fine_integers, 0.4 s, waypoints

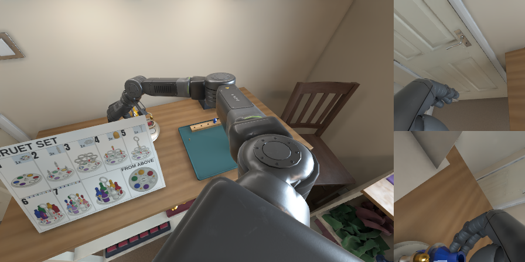R 602 -268 112, 27 -12 -96, 43 90 0, 13, tips 15 33 125, 24 60 125, 6 61 125, -10 43 56, -22 42 51. L 566 210 458, 0 0 -100, -100 0 0, 96, tips 15 12 123, 21 -106 124, 4 -106 125, -13 -107 122, -28 -104 102. Base. Head -54 46. Camera 53 -66 603, 39 -56 -73, -81 -59 2
60162,-26801,11216,6281,27792,-895,1305,1528,3278,12454,2354,6041,12460,640,6124,12467,-1036,4292,5617,-2185,4170,5093,56636,21035,45836,22189,-22198,-41,9600,1509,1201,12308,2108,-10565,12424,399,-10619,12530,-1252,-10691,12154,-2812,-10437,10222,0,0,0,-9433,8065

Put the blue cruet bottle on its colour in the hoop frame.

60120,-26834,11125,6005,27858,-852,1249,1571,3215,12460,2356,6094,12513,642,6130,12470,-1050,4320,5608,-2140,4170,5083,56665,21023,45818,22199,-22207,-31,9600,1509,1201,12308,2108,-10565,12424,399,-10618,12530,-1252,-10691,12154,-2812,-10437,10222,3,12,2,-9433,8065
